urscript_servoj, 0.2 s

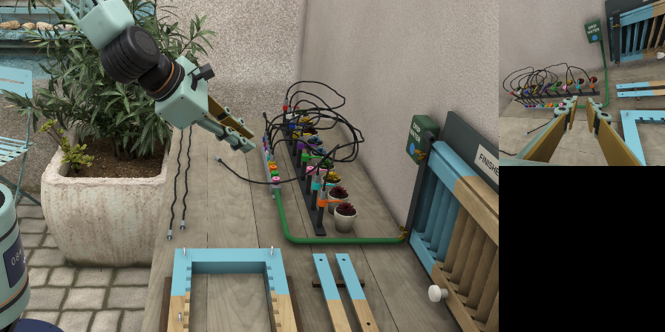R joints 23 13 128 89 35 -92, 744 -94 280, 69 33 -65, 4 -91 -41, 23. Torso joints 38. Base. Camera 659 -1165 756, 9 89 -45, 100 -7 5
servoj([0.4001, 0.2317, 2.2311, 1.5476, 0.6036, -1.5973])
rq_move(221)
set_torso([0.038])
set_base([0.000, 0.000, 0.0000])

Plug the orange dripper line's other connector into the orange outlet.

servoj([0.3401, 0.2296, 2.2183, 1.4122, 0.6807, -1.2419])
set_base([0.000, 0.000, -0.0003])
